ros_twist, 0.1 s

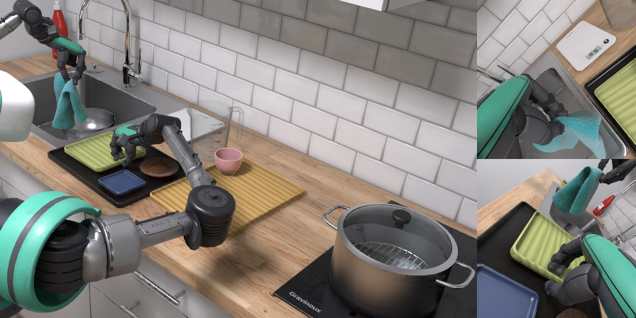R 590 35 31, 10 26 -96, 31 91 28, 15, tips 15 32 125, 24 62 126, 7 62 125, -10 40 66, -22 39 60. L 660 247 182, -1 0 -100, -93 38 1, 2, tips 9 -34 124, 23 -49 125, 5 -54 125, -10 -43 56, -22 -42 51. Base. Camera -484 -757 779, 81 34 -48, 43 -90 8

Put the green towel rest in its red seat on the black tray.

right_twist: {linear: {x: -0.006, y: 0.000, z: 0.112}, angular: {x: 0.00, y: 0.00, z: 0.00}}
right_gripper: {position: 0.015}
right_thumb: {thumb_x: 0.000, thumb_y: 0.000, thumb_z: 0.000}
right_index: {index_x: 0.000, index_y: 0.000, index_z: 0.000}
right_middle: {middle_x: 0.000, middle_y: 0.000, middle_z: 0.000}
right_ring: {ring_x: 0.000, ring_y: 0.000, ring_z: 0.000}
right_little: {little_x: 0.000, little_y: 0.000, little_z: 0.000}
left_twist: {linear: {x: 0.000, y: 0.000, z: 0.000}, angular: {x: 0.00, y: 0.00, z: 0.00}}
left_gripper: {position: 0.000}
left_thumb: {thumb_x: 0.000, thumb_y: 0.000, thumb_z: 0.000}
left_index: {index_x: 0.000, index_y: 0.000, index_z: 0.000}
left_middle: {middle_x: 0.000, middle_y: 0.000, middle_z: 0.000}
left_ring: {ring_x: 0.000, ring_y: 0.000, ring_z: 0.000}
left_little: {little_x: 0.000, little_y: 0.000, little_z: 0.000}
cmd_vel: {linear: {x: 0.000, y: 0.000}, angular: {z: 0.00}}
